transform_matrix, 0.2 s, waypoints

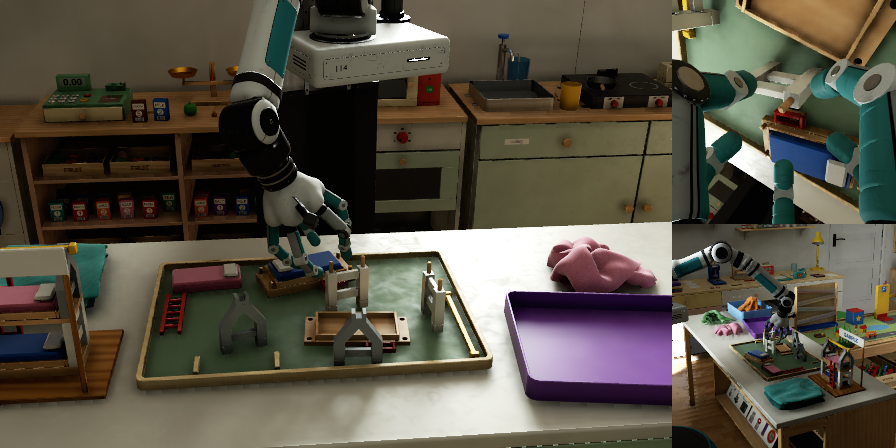R 584 -276 120, 3 44 -90, -84 -47 -26, 73, tips 0 -45 147, 42 -14 147, 26 36 146, -26 36 147, -42 -14 146. Base. Camera 1607 -716 703, -82 37 -43, 41 91 0
matrix: 0.539 -0.842 0.027 0.584 -0.762 -0.473 0.443 -0.276 -0.360 -0.260 -0.896 0.120; gripper: 0.073; thumb: 0.000 -0.045 0.147; index: 0.042 -0.014 0.147; middle: 0.026 0.036 0.146; ring: -0.026 0.036 0.147; little: -0.042 -0.014 0.146
base: 0.000 0.000 0.000

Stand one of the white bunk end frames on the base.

matrix: 0.540 -0.841 0.028 0.585 -0.761 -0.474 0.443 -0.268 -0.359 -0.260 -0.896 0.103; gripper: 0.067; thumb: 0.000 -0.041 0.147; index: 0.038 -0.013 0.147; middle: 0.024 0.033 0.146; ring: -0.023 0.032 0.147; little: -0.039 -0.013 0.146
